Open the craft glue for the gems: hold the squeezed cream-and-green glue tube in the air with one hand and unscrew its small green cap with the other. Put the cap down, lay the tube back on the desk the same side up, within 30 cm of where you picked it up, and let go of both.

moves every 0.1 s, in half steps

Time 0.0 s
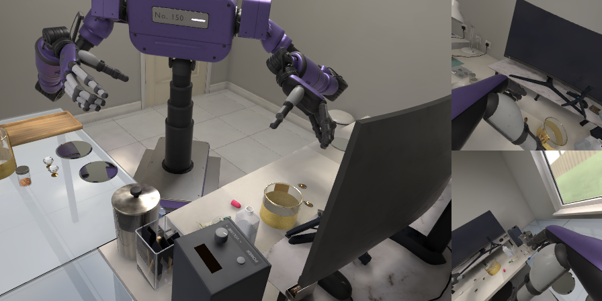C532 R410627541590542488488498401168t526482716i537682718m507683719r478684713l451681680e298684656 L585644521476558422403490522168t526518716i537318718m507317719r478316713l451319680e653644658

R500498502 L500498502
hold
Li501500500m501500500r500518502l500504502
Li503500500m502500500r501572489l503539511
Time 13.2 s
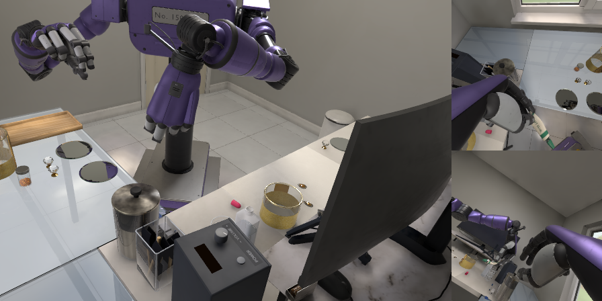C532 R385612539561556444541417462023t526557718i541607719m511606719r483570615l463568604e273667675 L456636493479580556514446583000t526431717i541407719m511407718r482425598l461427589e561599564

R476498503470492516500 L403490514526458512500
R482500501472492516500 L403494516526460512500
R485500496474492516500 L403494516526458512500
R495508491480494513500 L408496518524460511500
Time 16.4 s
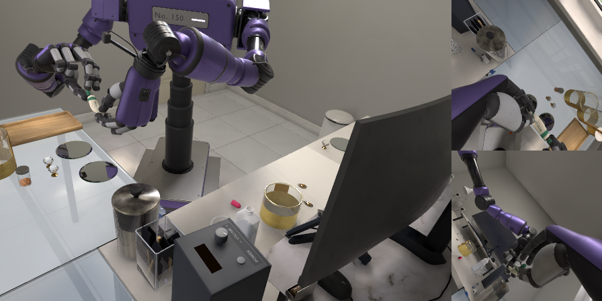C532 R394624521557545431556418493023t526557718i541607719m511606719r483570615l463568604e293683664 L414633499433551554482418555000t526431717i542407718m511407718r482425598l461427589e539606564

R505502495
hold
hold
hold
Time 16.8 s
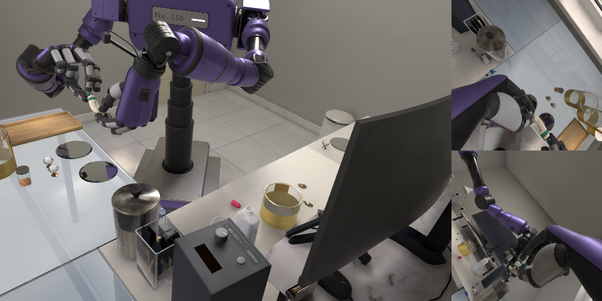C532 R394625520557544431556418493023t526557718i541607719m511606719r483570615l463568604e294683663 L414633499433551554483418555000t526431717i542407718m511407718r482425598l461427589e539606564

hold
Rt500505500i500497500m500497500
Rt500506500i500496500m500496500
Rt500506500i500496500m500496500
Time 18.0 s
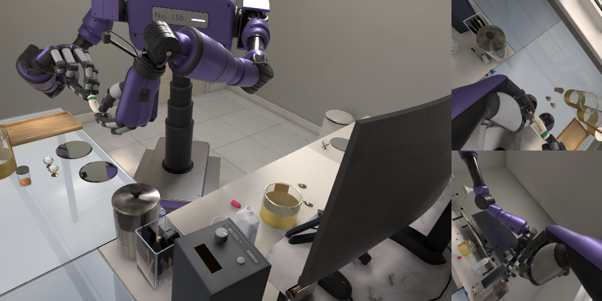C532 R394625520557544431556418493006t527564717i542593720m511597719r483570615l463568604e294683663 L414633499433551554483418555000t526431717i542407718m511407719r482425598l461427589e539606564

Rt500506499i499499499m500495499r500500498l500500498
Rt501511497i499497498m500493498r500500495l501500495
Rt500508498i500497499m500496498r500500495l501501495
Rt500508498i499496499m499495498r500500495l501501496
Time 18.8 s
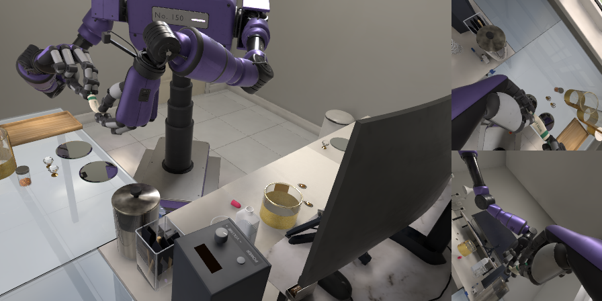C532 R394625520557544431556418493000t527567717i541593718m511594719r483571604l463571594e294683663 L414633499433551554483418555000t526431717i542407719m511407719r482425598l461427589e539606564

R500498502498498502500r499501495l500501496
R498498502490492512500l500501496
R498498502479484523500t501513496i499494498r500502497l500501497
R498498500469474539500t501514496i499493498m499492496r500502498l500502498
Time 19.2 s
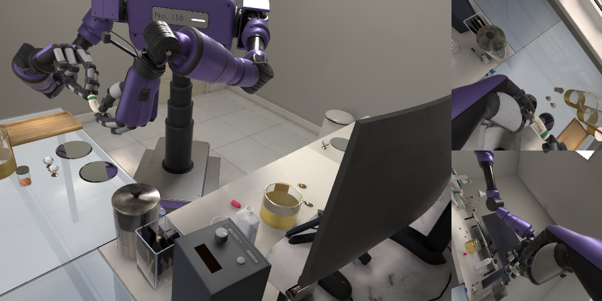C532 R394625521557543430566426509000t528567717i541592719m511594719r483572599l462572589e294682660 L414633499433551554482418555000t526431717i542407719m511407719r482425598l461427589e539606564

R500496500459466550500t500516495m499491496r500503499
R498496498456462557500i498493497r499503499
R498496500456460561500t499516495
R498494500454460561500
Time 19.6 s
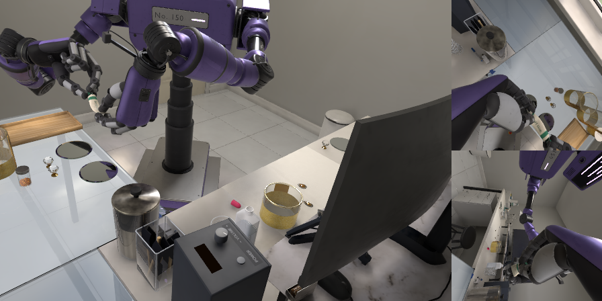C532 R394624520559541431581470551000t529569716i541593719m510592718r482575598l461574589e290670642 L414633499433551554483418555000t526431717i542407719m511406719r482425598l461427589e539606564

R498494500454460561500
R498496500455460563500
R498494500455460565500
R500494500453460565500
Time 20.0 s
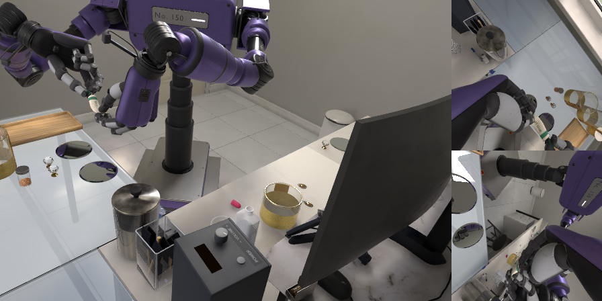C532 R394624520561542433565523573000t529569717i541593719m510592719r482575598l461574589e287652624 L414633499433551554483418555000t526431717i542407719m511406719r482425598l461427589e539606564

R500492502453462565500
R500494502453462564500
R500494502453462564500
R500494502453462564500
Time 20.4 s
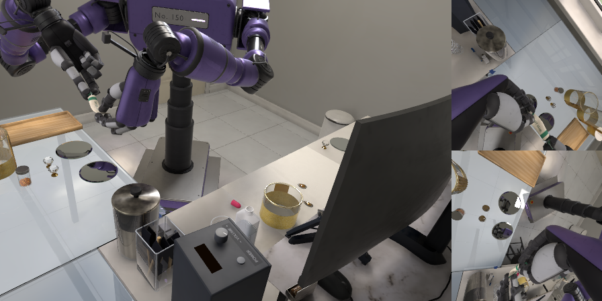C532 R394624520561544434518573566000t529569717i541593719m510592719r482575598l461574589e287635612 L414633499433551554483418555000t526431717i542407719m511407719r482425598l461427589e539606564

R500492502453462564500
R501494504459466554500e494432475
R501494504468474543500e478422489
R499494504483486525500e485446494
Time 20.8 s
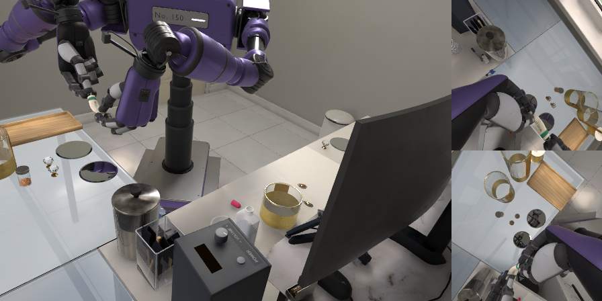C532 R394624520559547434466588533000t529569717i541593719m510592718r482575598l461574589e283620609 L414633499433551554483418555000t526431717i542407719m511407719r482425598l461427589e539605564

R499496504497496508500
hold
hold
Rt499515495
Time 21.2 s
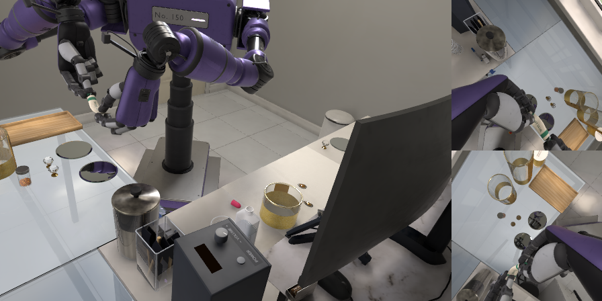C532 R394624520559548435465588533000t529569717i541593719m510592718r482575598l461574589e282617608 L414633499433551554482418555000t526431717i542407719m511407719r482425598l461427589e539606564

R501496504t499510496i499496498m500497497r500499502l501499502
Rt498498499i500507500m500507499r500500506l502496508
Rt497487501i500513501m500510500r500498510l501497509
Rt497485502i501514501m500512501r500496513l501497511
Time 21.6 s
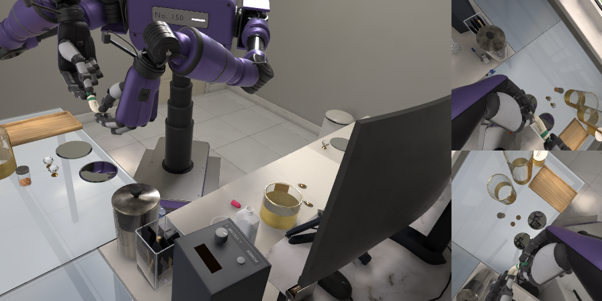C532 R394624520559548435465588533014t527562717i541603719m510601718r482573607l462570597e283617608 L414633499433551554482418555000t526431717i542407719m511407719r482425598l461427589e539605564

Ri500510501m501512502
Rt500496500i500504500m501507501r500498506l501498505 L501496504
Rl501500502
hold
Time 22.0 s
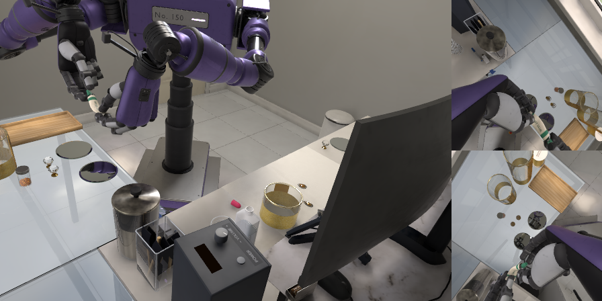C532 R394624520559548435465588533029t526555717i542609719m511610719r483570615l463568604e283617608 L414633499433551554482418555000t526431717i542407719m511407719r482425598l461427589e539605564

Rm500499500
hold
hold
hold
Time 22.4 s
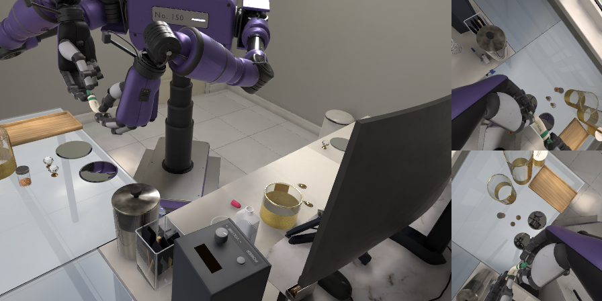C532 R394624520559548435465588533028t526555717i542609719m511609719r483570615l463569604e282617608 L414633499433551554482418555000t526431717i542407719m511407719r482425598l461427589e539605564

hold
hold
R500498502507506491500e498498500
R500498502517516477500
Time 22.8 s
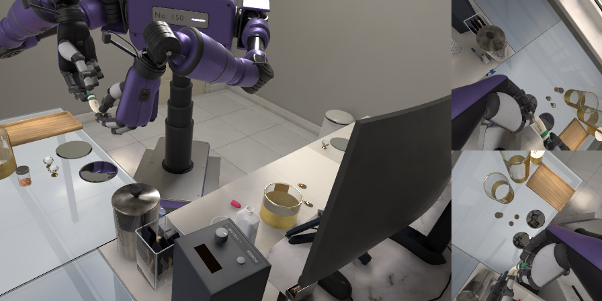C532 R394624520558548434471588538028t526555717i542609719m511609719r483570615l463569604e282616609 L414633499433551554482418555000t526431717i542407719m511407719r482425598l461427589e539606564

R498498502531526463500
R498498502541532452500
R500500500546536443500
R500500500548540438500e494558531
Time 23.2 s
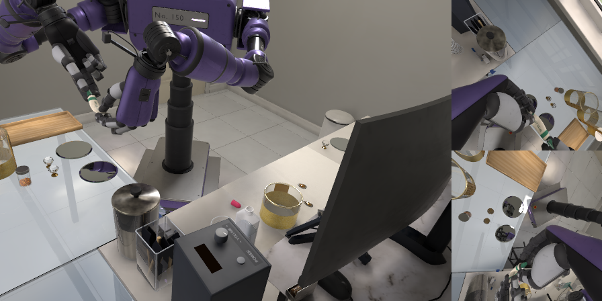C532 R394624520558548434517572567028t526555717i542609719m511609719r483570615l463569604e281622612 L414633499433551554482418555000t526431717i542407719m511407719r482425598l461427589e539606564

R498500502547542436500
R496500503547542436500
R496502503547540436500
R498502502547540436500
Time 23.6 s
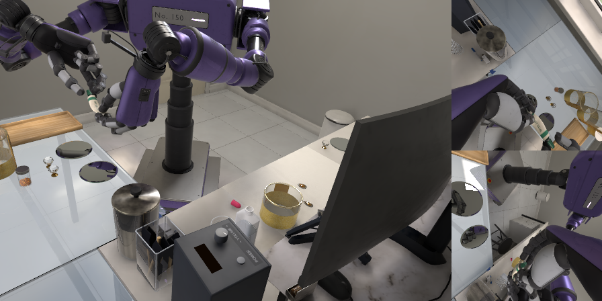C532 R394624520557548433565523572028t526555717i542609719m511609719r483570615l463569604e277635623 L414633499433551554482418555000t526431717i542407719m511407719r482425598l461427589e539606564

R498502502546540439500e493576566
R498502502542540441500
R499502504542538441500
R499502506542538441500 Lt503476491i498508497m499508496
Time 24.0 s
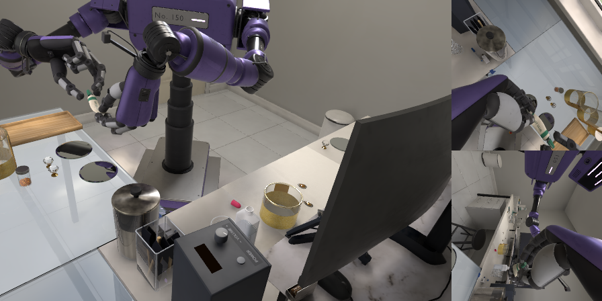C532 R394625520557548433582466546028t526555717i542609719m511609719r483570615l463569604e273648640 L414633499433551554483418555000t526431717i542407719m511407719r482425598l461427589e539606564

R499502504542538441500e505564576
R499502504542540441500
R499500504541538446500
R499500506534532453500
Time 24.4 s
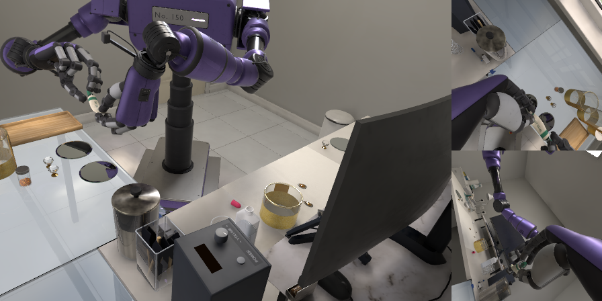C532 R393625520557548433570429507028t526555717i542609719m511609719r483570615l463569604e269655659 L414633499433551554483418555000t526431717i542407719m511407718r482425598l461427589e538605564

R501498506523522464500
R501498504508510483500
R501498504
hold
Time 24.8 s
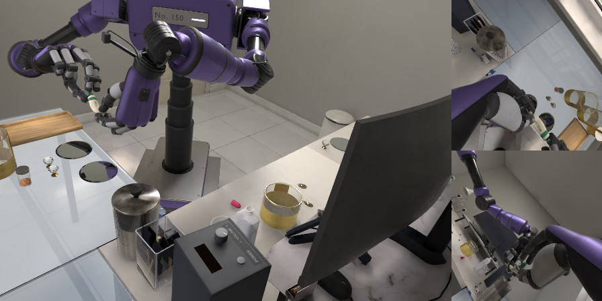C532 R394625521557546433557418492028t526555717i542609719m511609719r483570615l463569604e268656665 L414633499433551554482418555000t526431717i542407719m511407718r482425598l461427589e539605564

R500498502498500500500
hold
hold
hold
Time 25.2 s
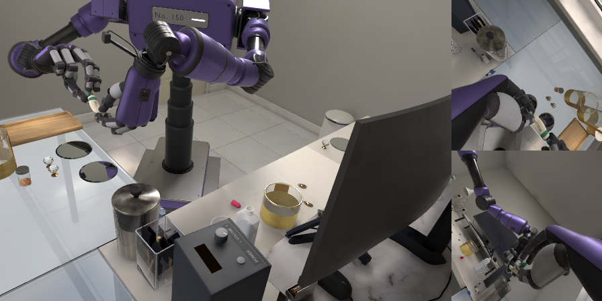C532 R394625521557546432557418493028t526555717i542609719m511609719r483570615l463569604e268657665 L414633499433551554482418555000t526431717i542407719m511407718r482425598l461427589e539606564

Rt500501500i500498500m500497500
Rt500504500i500495500m500495500
Rm500495500
Rt500503500i500495500m500495500
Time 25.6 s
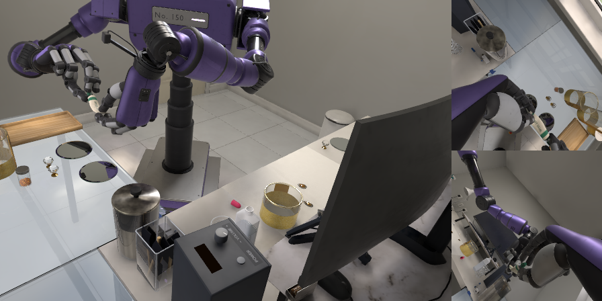C532 R394625521557546432557418493020t527558717i542605719m511604719r483570615l463569604e268657665 L414633499433551554482418555000t526431717i542407719m511407718r482425598l461427589e539606564

Rt500503500i500495500m500495500
Rt500503500i500495500m500495500
Rt500503500i500495500m500495500
Rt500503500i500495500m500495500
